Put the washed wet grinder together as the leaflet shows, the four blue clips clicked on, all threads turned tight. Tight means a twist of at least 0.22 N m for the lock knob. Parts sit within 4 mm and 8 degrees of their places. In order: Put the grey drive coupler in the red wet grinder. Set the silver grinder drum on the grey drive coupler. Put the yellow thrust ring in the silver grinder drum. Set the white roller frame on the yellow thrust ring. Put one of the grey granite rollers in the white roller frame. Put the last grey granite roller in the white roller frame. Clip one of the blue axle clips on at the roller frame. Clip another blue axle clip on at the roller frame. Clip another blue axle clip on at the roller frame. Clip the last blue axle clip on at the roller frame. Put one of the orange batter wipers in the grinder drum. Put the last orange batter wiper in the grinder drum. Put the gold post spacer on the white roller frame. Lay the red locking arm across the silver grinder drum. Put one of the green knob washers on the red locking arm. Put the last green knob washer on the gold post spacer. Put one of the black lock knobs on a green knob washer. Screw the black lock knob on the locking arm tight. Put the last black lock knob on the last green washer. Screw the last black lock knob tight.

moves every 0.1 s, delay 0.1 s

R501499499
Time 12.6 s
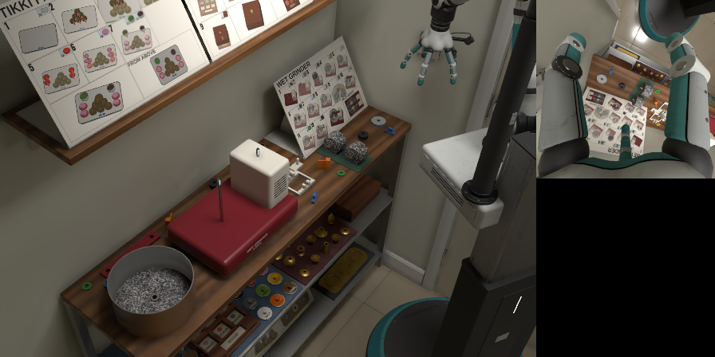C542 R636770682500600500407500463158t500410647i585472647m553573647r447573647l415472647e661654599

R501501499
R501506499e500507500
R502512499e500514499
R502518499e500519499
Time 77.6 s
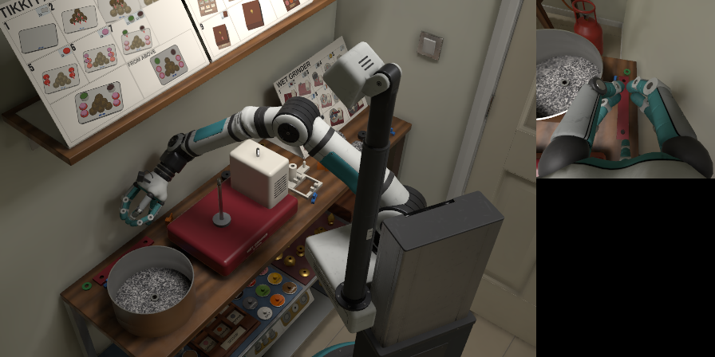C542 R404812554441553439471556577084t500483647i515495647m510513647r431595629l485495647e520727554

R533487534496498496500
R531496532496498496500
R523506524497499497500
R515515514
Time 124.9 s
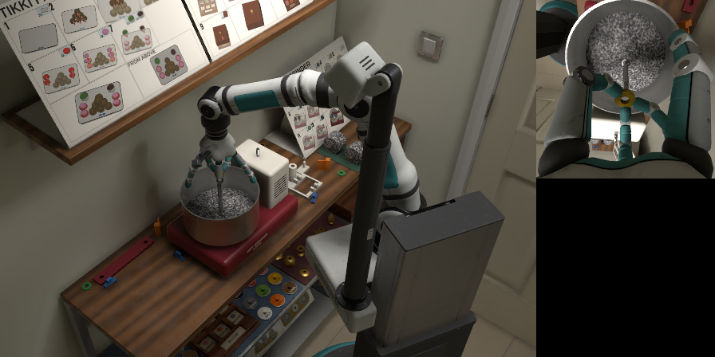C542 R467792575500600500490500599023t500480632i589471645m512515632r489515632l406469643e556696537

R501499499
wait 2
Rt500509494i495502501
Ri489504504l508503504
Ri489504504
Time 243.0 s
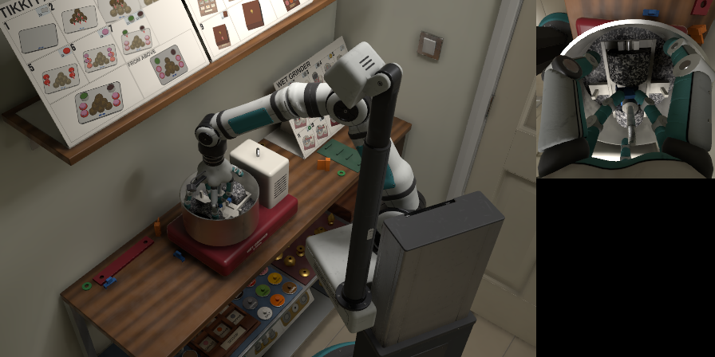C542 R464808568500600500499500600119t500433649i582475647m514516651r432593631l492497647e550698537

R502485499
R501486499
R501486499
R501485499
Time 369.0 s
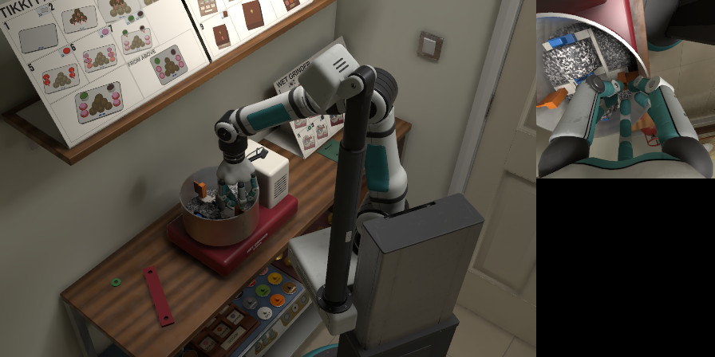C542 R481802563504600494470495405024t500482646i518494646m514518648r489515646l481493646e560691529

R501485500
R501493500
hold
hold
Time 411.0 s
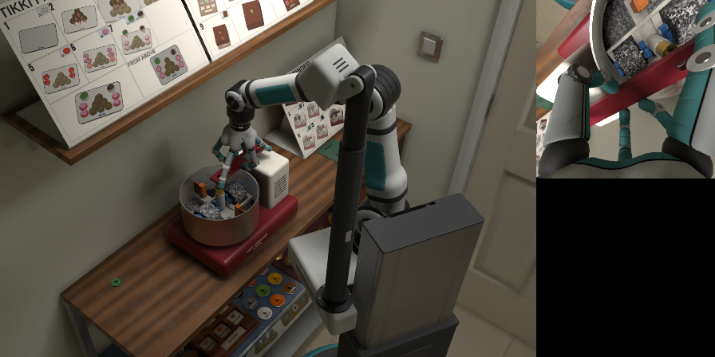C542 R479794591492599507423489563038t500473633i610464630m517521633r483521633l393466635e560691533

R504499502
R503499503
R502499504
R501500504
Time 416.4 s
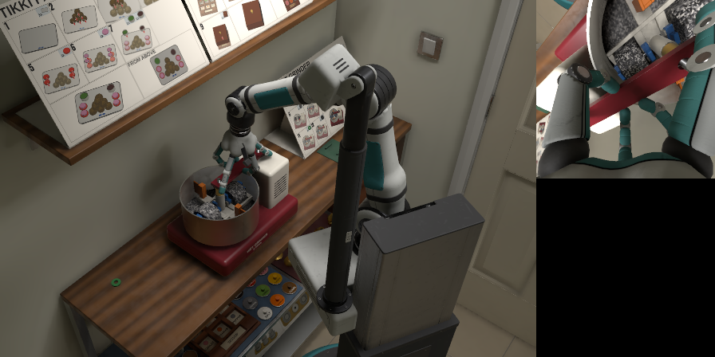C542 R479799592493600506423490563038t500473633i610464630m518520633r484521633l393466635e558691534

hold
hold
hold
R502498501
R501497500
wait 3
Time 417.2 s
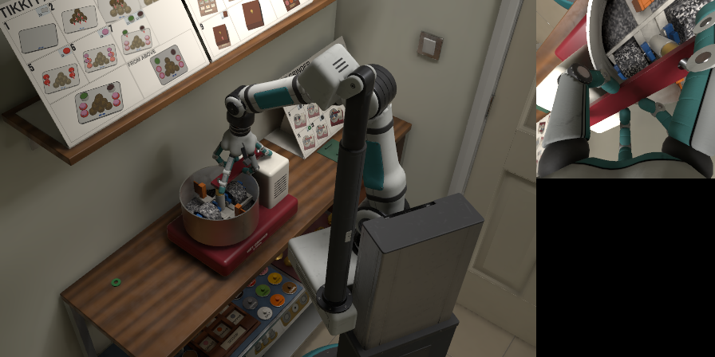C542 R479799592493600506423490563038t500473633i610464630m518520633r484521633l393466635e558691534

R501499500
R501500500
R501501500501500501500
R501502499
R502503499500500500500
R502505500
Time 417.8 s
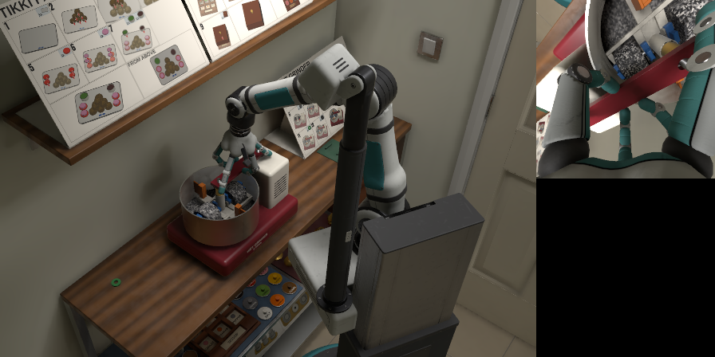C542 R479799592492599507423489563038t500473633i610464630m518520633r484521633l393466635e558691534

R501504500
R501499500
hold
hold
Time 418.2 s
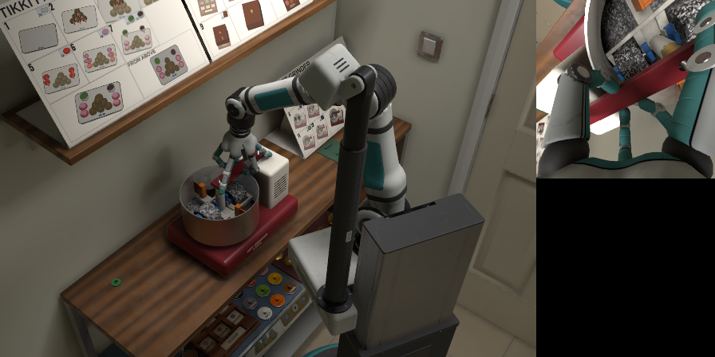C542 R479800592492599507423490563038t500473633i610464630m518520633r483521633l393466635e558691534

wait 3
R501499501
R500499502
R499499501
R499499499
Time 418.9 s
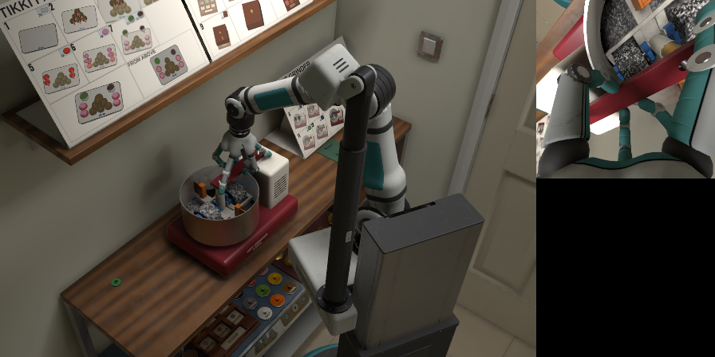C542 R479800592492599507423490563038t500472633i610464630m518520633r483520633l393466635e558692535

R500499498
R501499497
R503499497
R505499498
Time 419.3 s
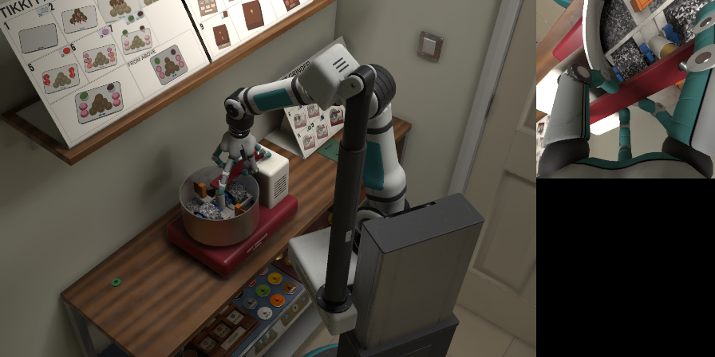C542 R479800591492599507423490563038t500473633i610464630m518520633r483520633l393466635e558692534

R505499500
R505499502
R504499503
R502499504
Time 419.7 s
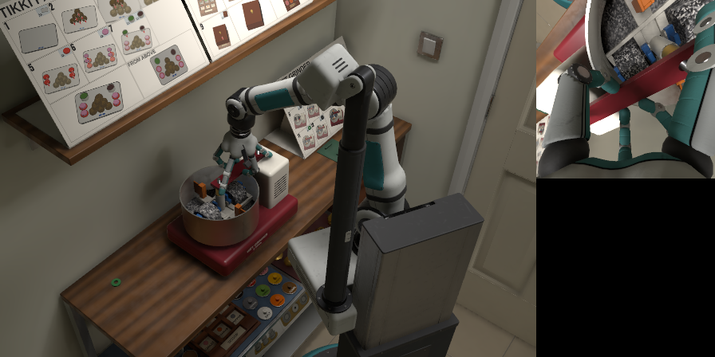C542 R479800591492599507423489563038t500473633i610464630m518521633r483520633l393466635e558691534

R501499504
R500500503
R501500501
R502499500
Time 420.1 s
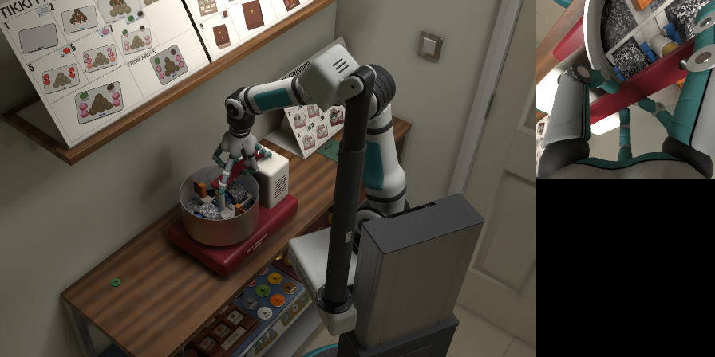C542 R479800592492599507423490563038t500473633i610464630m519520633r484520633l393466635e558692534

R502499499
hold
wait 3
R502500500
R502501500
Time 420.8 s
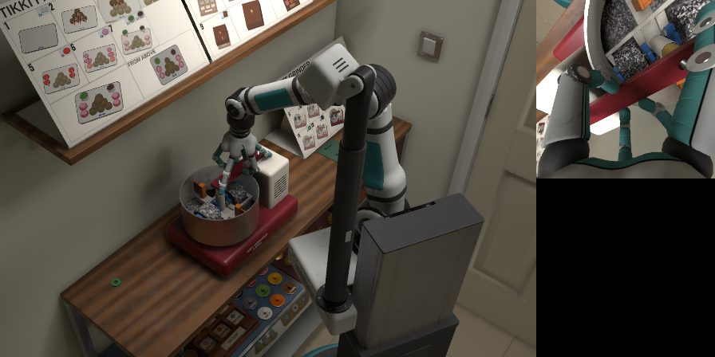C542 R479800592492599507423489563038t500473633i610464630m519520633r484521633l393466635e558691534

R502502500
R502503500
R501503500
hold
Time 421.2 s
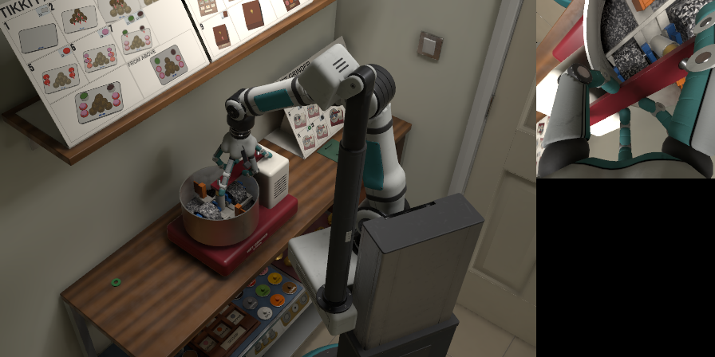C542 R479801592492599507423489563038t500473633i610464630m519520633r484521633l393466635e558692534

Rl495498495
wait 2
R502502500t500509495m499494497r501494497l499499499
Rt500500501m500499500r500499500l500500501
Rt500499500m501500500r499500500
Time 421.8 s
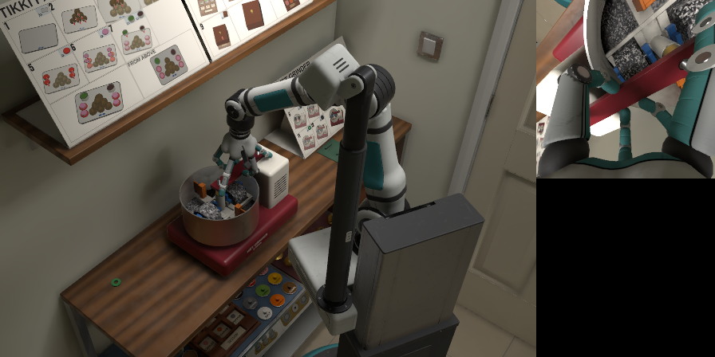C542 R479801592493599507423490563038t500473633i610464630m519520633r484521633l393465634e557692535

Rm501501500r499501500l501500501
Rt500499500
Rt500498500m501501500r499501500
Rt500496500m503503500r497503500
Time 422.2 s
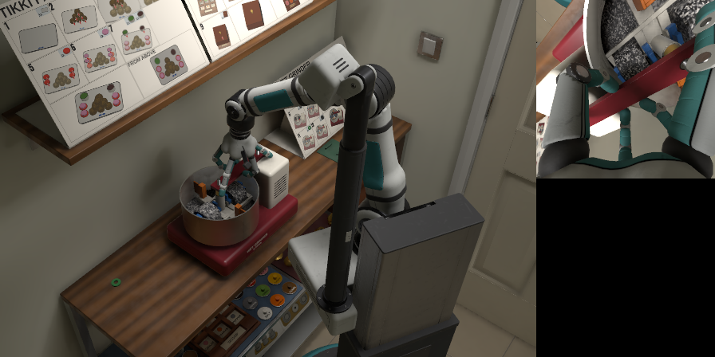C542 R479802592493599507423490563041t500471633i610464630m519522634r483522633l392465634e557692535

Rt500496500m503503500l502501501
Rt500498500m502502500r498502500l502501502
Rl499500499
Rl498500498
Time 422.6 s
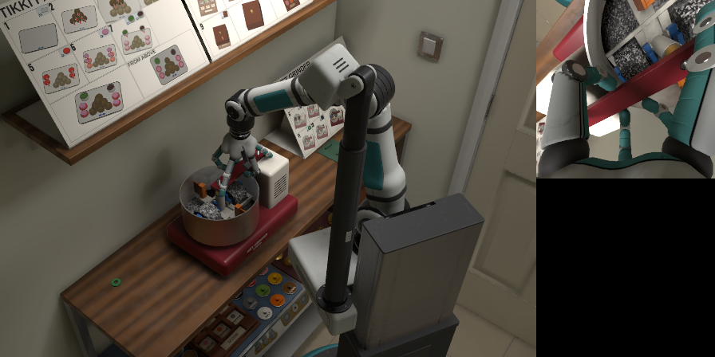C542 R479802592493599508423490563048t500467633i610464630m522524634r481525633l392465634e557692535

Rl502501501
hold
Rl502500501
hold
R500495499t500503500i502500499m495499499r502499500l494498495
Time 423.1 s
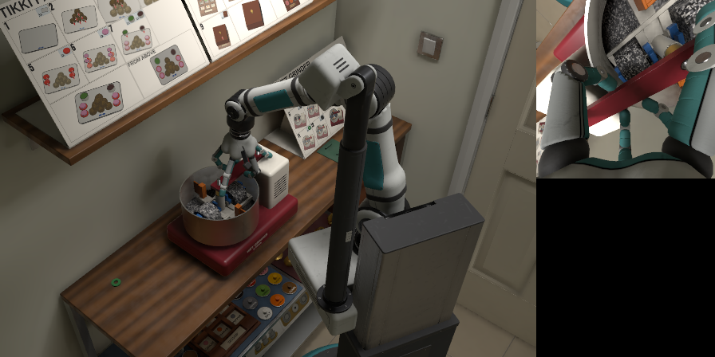C542 R479802592493599508423490563048t500468633i610464630m522524634r481525633l394466635e557692535

R500485499t500502499m496500499r502499499
R501474500t500506497i500500501m494497497r505495497l496498496
R502467500t500510493i495501504m494493494r507491494l501500501
R507468502t500498501i501500500m500500501r500500501l498499497
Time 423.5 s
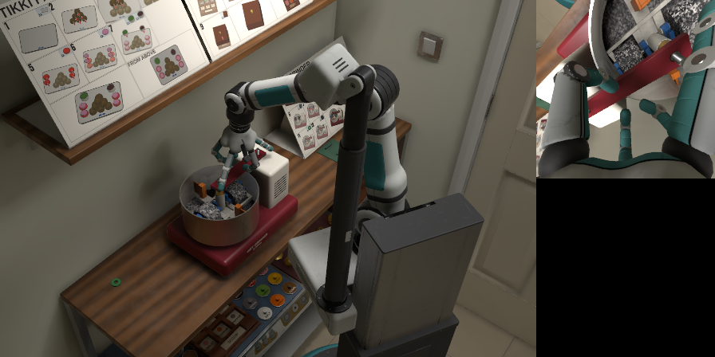C542 R479794592492599507423489563039t500472631i612464630m517523632r484522631l390464632e560691533

R516471505499501500500t500498502m501501501r498503502
R528480511499502500500t500496504m502503503r497505503
R540493516499502499500t500499501l498499498
R547505519499503499500r499501501l498499498
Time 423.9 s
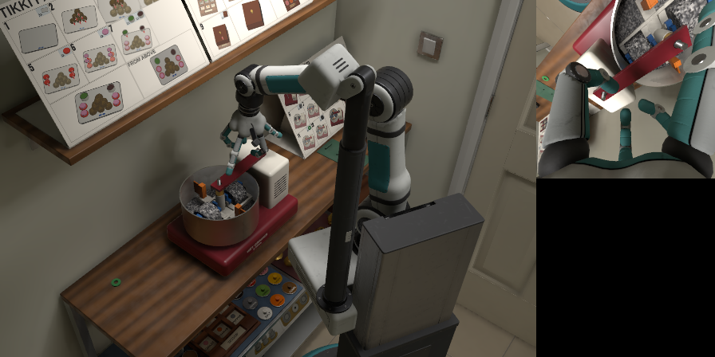C542 R488784595492599507424490564040t500472632i613464629m516523632r484523632l391465633e566690529

R549512520500503499500
R548517520500503499500l496499496
R546521520499504498500
R544524521499504498500
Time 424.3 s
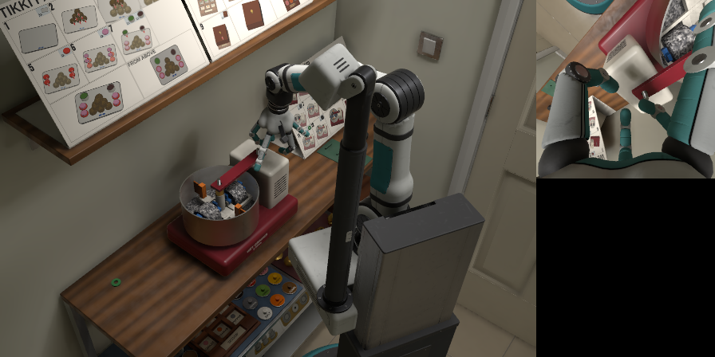C542 R509790604493600505427491568041t500471632i613464629m517523633r483523633l391464633e571689526

R543525522499504498500l498499498
R542527523499504498500
R540529523499504499500
R538531524500504499500l496499496
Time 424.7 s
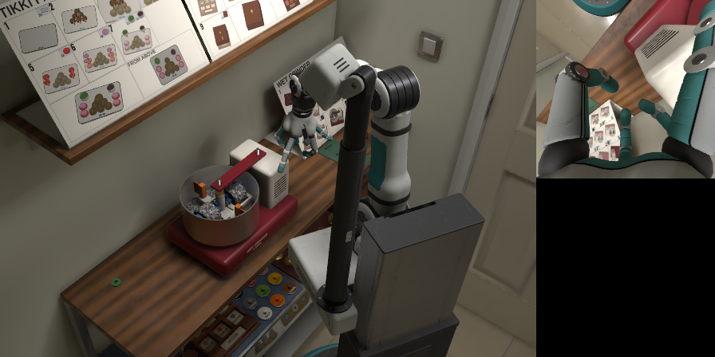C542 R527801614496600503431495572041t500471632i613464629m517523633r483523633l392464633e570690531

R536533525500504498500
R533534526499503498500
R531534527500503499500
R531535527500504499500
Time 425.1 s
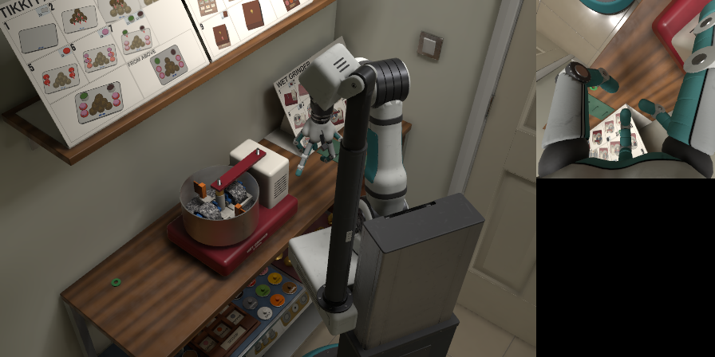C542 R542816625497600501435497576041t500471632i613464629m517523633r483523633l391465633e568692544

R530536528500504499500
R529536528500503499500
R528536527500503499500
R526533525500502499500
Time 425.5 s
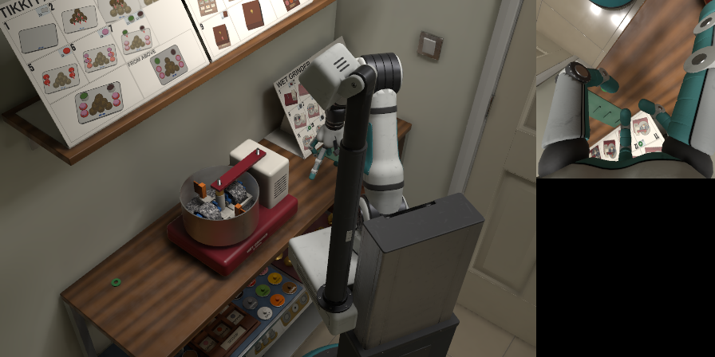C542 R555832638498600500439499579041t500471632i613464629m517523633r483523633l391465633e568699562

R523529522500502499500
R518524518
R514518514
R510512510
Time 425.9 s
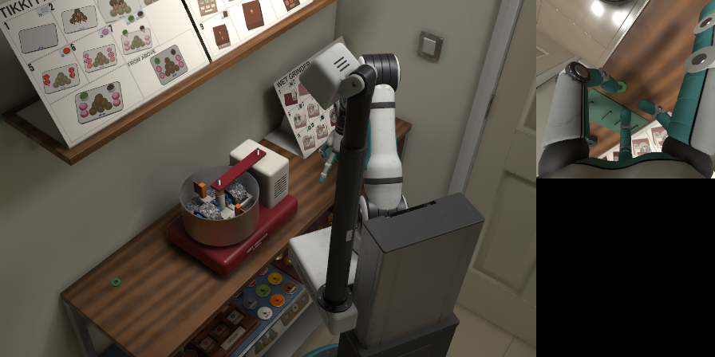C542 R564845647499600499441500581041t500471632i613464629m517523633r483523633l391465633e570707576

R507508506
R504504503500501500500
hold
hold
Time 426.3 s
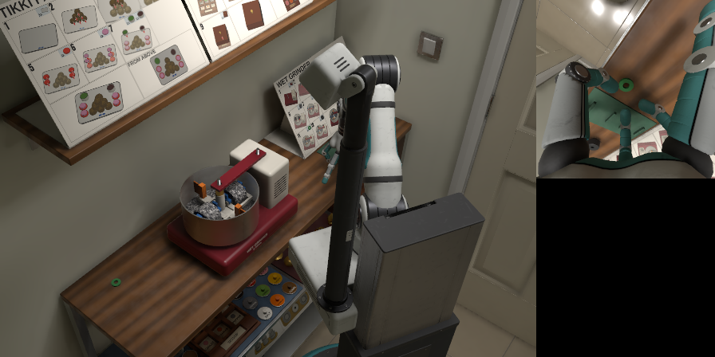C542 R567848649499600499441500581041t500471632i613464629m517523633r483523633l391465633e571711580

hold
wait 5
R500507500
R500515500
R500518499501500499500
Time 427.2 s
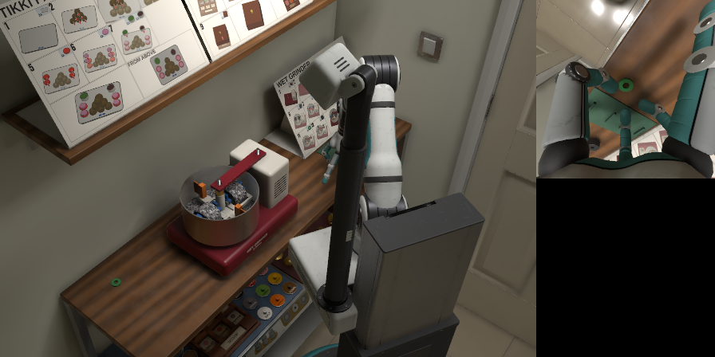C542 R566849649499600500442500581041t500471632i613464629m517523633r483523633l391465633e571711581

R500516499
R500513499
R501509499
R501504499
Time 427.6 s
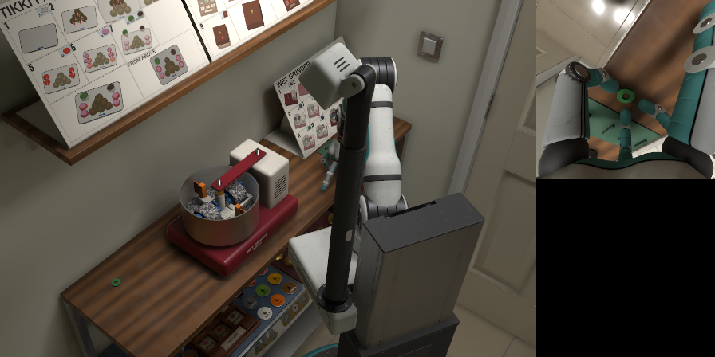C542 R566856649500600500442500581041t500471632i613464629m517523633r483523633l391465633e571715585

hold
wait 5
Rt500504500m498497500r502497500
R500500499t500507500m496494500r504494500
Rt500510500m497496500r506492500
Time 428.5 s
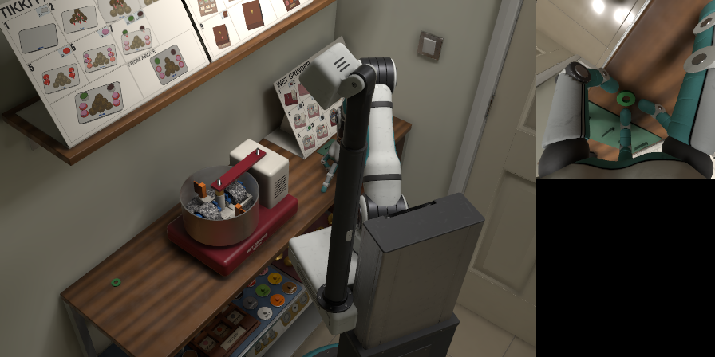C542 R566858649500600500442500581040t500472632i613464629m516523633r483523633l391465633e571715585

R501500499t500504500m497496500r503496500
Rt500504500m497496500r503496500
Rt500501499i499500501m498498499r502498499
Rt500508495i495501504m496494495r505493495l499500499
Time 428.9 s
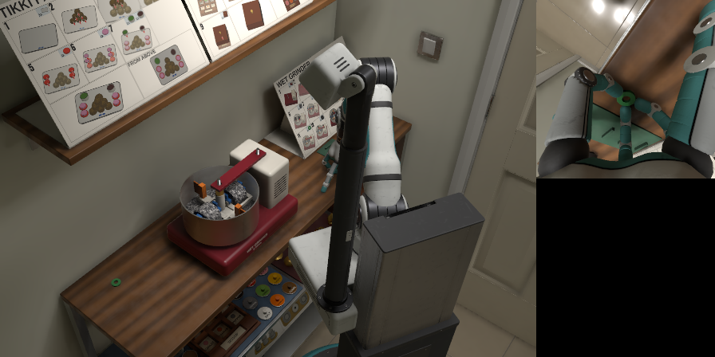C542 R566858649500600500442500581025t500480632i613464629m512517632r488516633l391465633e571715585

Rt500506496i494502505m497495496r504495496l501500501
Rt500504498i494502505m498497498r503496498l501500501
Ri494502505m497497498l501500501
Rt500505497i494502505r503496497
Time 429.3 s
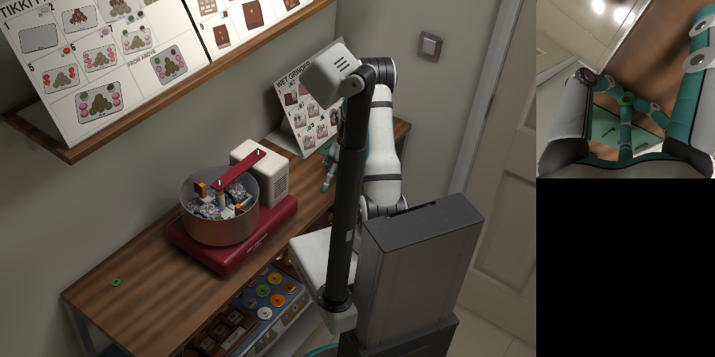C542 R566858649500600500442500581022t500481632i608465633m512516632r489515632l393465635e571716585

Ri494502505m497496498r503495497l502501502
R500500500500500500500i494502505
Rl503501502
Ri494502505
R501494499l503501502
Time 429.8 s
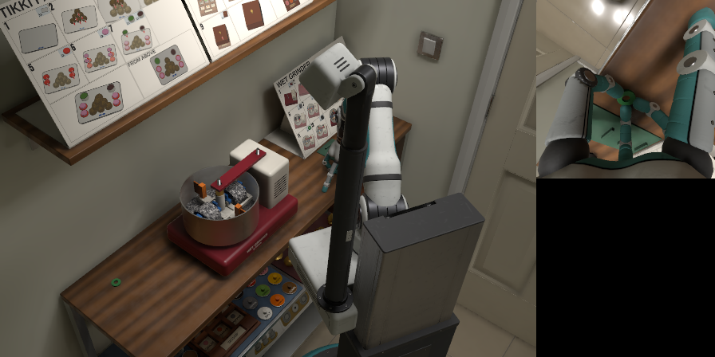C542 R566858649499600500442500581021t500481632i606465635m512515632r490515632l395466636e571716585

R501484499i495502504r503495496l505502503
R500473498m496497497l506502504
R499463496i498501501l507502504
R496456491500501500500l506502504
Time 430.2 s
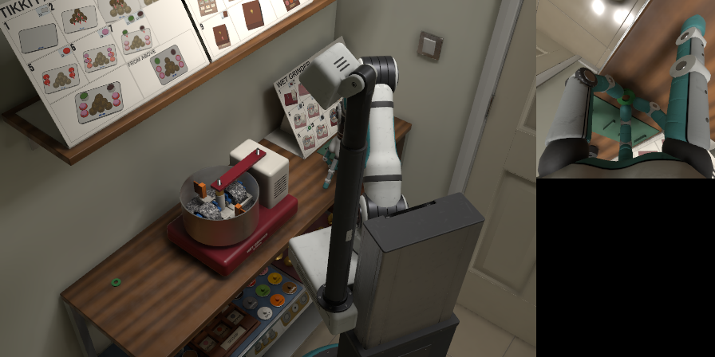C542 R566851649500600500442500581021t500481632i601467639m512515632r490515632l401468640e571712582

R491453485m497497498l505502503
R487453479500502500500r502496497l504501502
R485454475500503500500
R482456473499503500500
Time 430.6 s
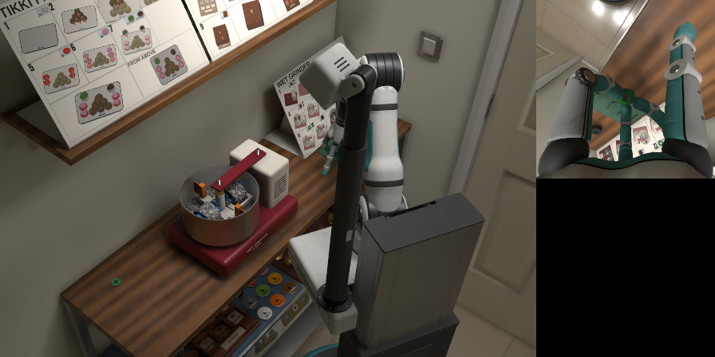C542 R563831643500600501443499582021t500481632i596469643m512515632r490515632l407470644e570701567

R480459471499503500500t500504498l502501501
R477461471499504501500
R474462471499504501500m497498498l502501501
R470464472499504500500
